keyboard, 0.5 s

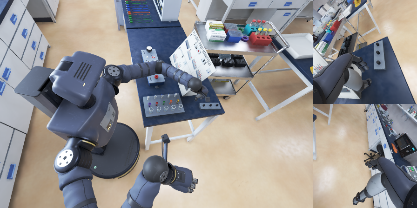R 144 628 38, 0 100 0, 98 0 -18, 96, tips 15 -12 123, 21 106 124, 4 106 125, -13 107 122, -28 104 102. L 361 775 515, -1 100 0, -86 -1 -51, 27, tips 15 -26 124, 24 -68 125, 6 -68 125, -10 -40 66, -21 -39 60. Base. Camera 1663, 8 86 51, 100 -9 0

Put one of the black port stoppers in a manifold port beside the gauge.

L> d53 f26 s14 q11
